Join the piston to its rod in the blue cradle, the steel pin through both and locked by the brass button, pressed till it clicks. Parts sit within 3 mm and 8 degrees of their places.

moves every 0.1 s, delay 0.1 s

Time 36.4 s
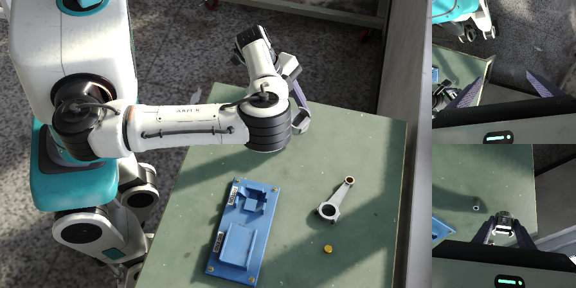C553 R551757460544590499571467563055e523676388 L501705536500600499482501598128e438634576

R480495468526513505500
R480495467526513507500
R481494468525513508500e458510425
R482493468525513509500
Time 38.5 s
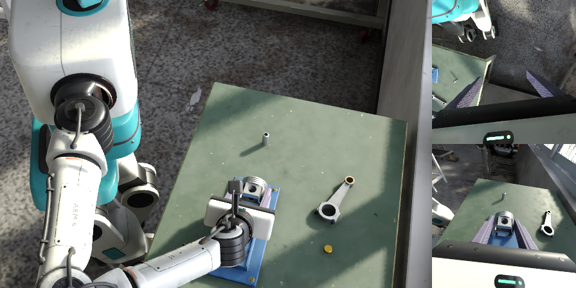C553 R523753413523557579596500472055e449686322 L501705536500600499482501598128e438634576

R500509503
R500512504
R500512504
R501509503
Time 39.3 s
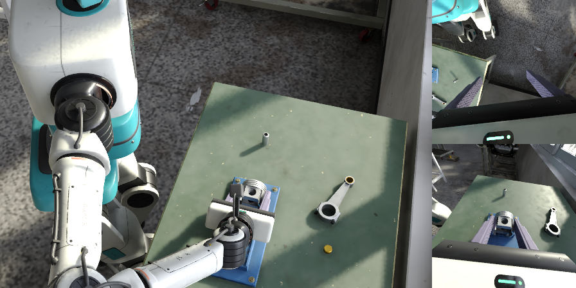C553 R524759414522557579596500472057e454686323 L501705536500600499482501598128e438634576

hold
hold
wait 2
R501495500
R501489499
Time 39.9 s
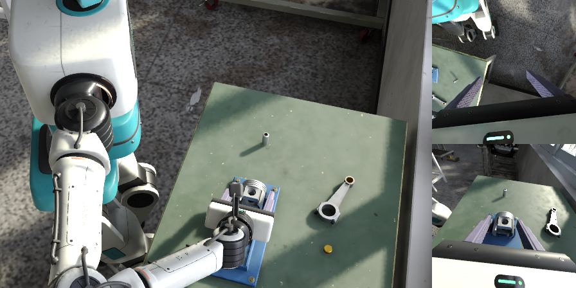C553 R523759415522557579596500472073e454686323 L501705536500600499482501598128e438634576

R501480499
R502473500499500500503
R508475500495500503500
R517482498490502506500
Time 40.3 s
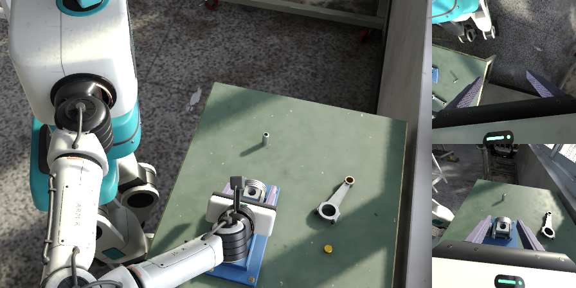C553 R524750414522559578596500472073e451685322 L501705536500600499482501598128e438634576

R527491496485504509500
R534499495481506512500
R538504494478507512500
R539508493477508511500e563493523 Le500500500
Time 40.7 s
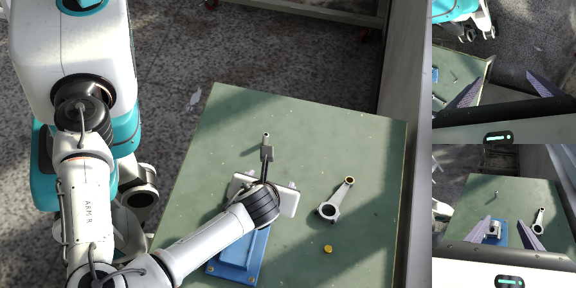C553 R537747413516578560594507466076e471685326 L501705536500600499482501598128e438634576

R539512493477508511500
R539516492476509510500
R538520492476509509500
R536520492477508508500
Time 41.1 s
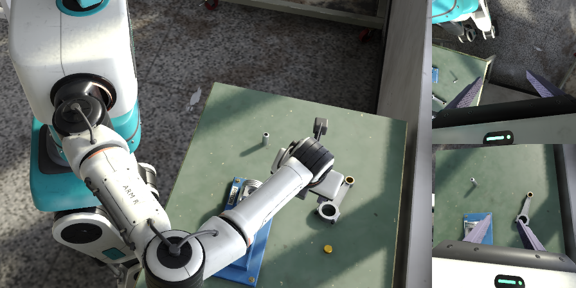C553 R554753410507596528587507452076e498681342 L501705536500600500482501598128e438634576

R529520494481507506500
R521519495485506504500
R512515496491503502500
R505509498496501501500
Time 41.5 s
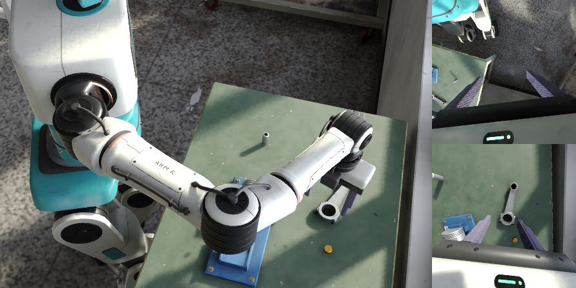C553 R565760407500600502582501442076e511681357 L501705536500600499482501598128e438634576

R501505499
R500502500
hold
hold
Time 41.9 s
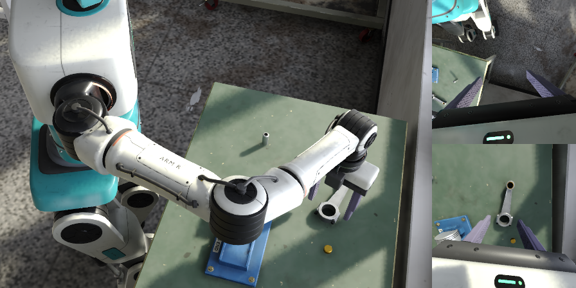C553 R566762407499600500582501442076e511681358 L501705536500600499482501598128e438634576

hold
R500506500
R500512500500501499500
R500514499
R500513499
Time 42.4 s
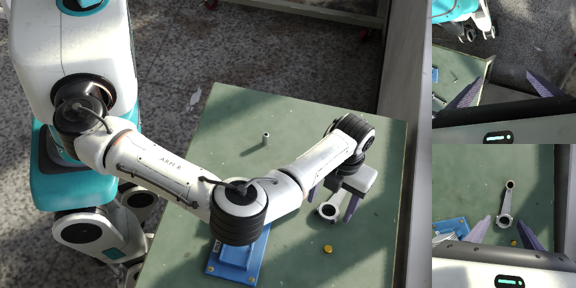C553 R566766407500600500581500442076e511683357 L501705536500600499482501598128e438634576

R501508500
hold
R500500500
R500500500500501500460
R500500499500501500460
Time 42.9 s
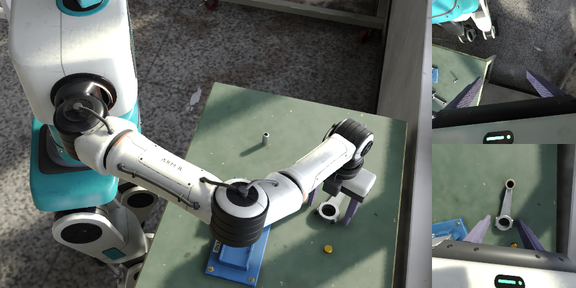C553 R566768407500600500581500441076e512684358 L501705536500600499482501598128e438634576

R500500500500500500460
R500500500500500500464
hold
hold
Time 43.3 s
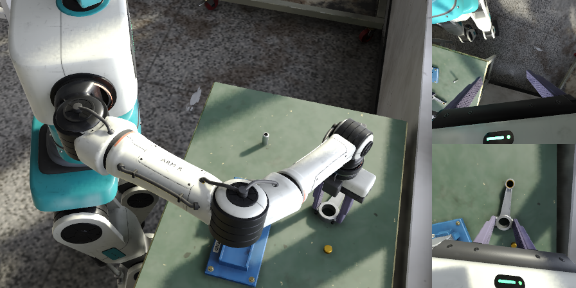C553 R566768407500600500581500441050e512684358 L501705536500600499482501598128e438634576

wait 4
R499495500
R496488498500499500500
R487481493500497500500
R476476486500495500500e482486477
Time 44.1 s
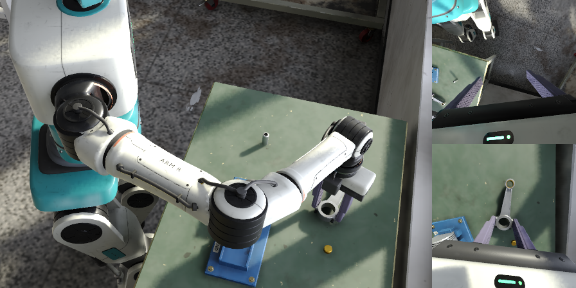C553 R564764405500600500582500443050e510682355 L501705536500600499482501598128e438634576

R464476478501493500500
R453478473501492500500
R448480471500491501500
R447481470500490501500
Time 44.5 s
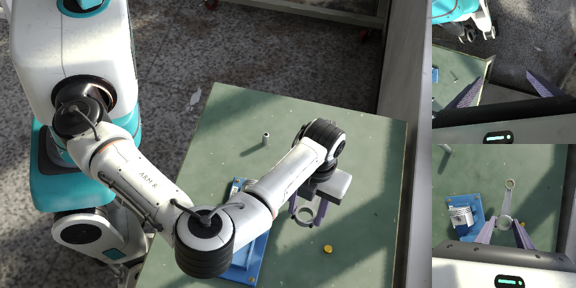C553 R545754394501600500588499453050e494679339 L501704536500600499482501598128e438634576

R448481470500490501500
R448484470500490501500
R450493471499490501500
R454503474499491501500
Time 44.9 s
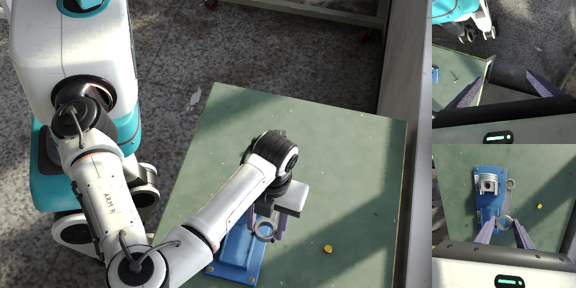C553 R523748382502600500594499466050e471683326 L501705536500600499482501598128e438634576

R466515481500494501500
R479524488500496502500
R490521494
R497513498
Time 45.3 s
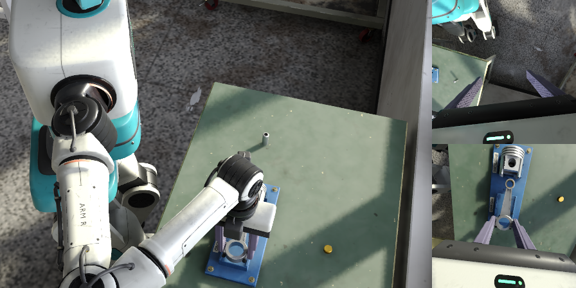C553 R513756376500600500596500473050e459687323 L501705536500600499482501598128e437634576

R500505500
hold
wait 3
R501501503
R502503506
